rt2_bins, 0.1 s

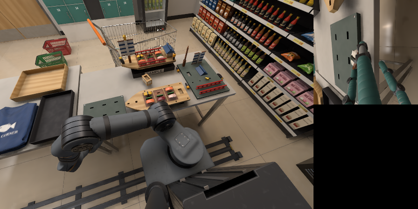R 363 383 16, 69 -31 -65, -66 -64 -40, 71. Base. Camera 5 148 727, 50 -16 -85, -30 -95 0

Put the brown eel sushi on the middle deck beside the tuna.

0 128 127 129 128 130 128 123 128 128 128
